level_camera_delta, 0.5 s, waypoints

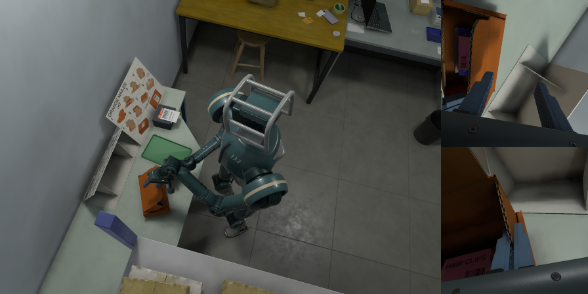R -277 1582 598, -95 26 -20, -19 4 98, 2. L -252 1429 481, -55 82 -14, -81 -57 -16, 56. Base. Camera 1671, 5 90 44, 100 -5 0

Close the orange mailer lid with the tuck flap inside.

R500504500501500499498 L517549506506497483500 B500500500
